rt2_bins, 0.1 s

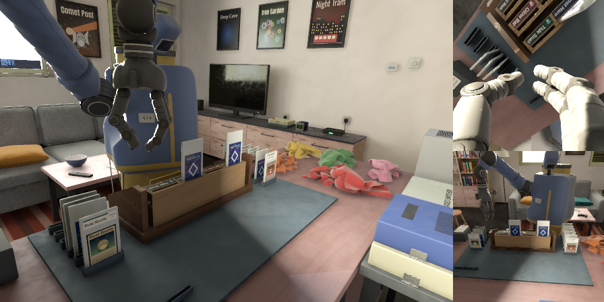R 720 -143 278, -1 0 -100, 38 93 0, 15, tips 0 -20 176, 15 18 178, -15 18 178. Base. Camera 1341 -219 436, -87 40 -28, 41 91 4

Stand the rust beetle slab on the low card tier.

0 136 113 125 128 128 98 229 128 128 128 128 128 128 128 128 128 128 128 128
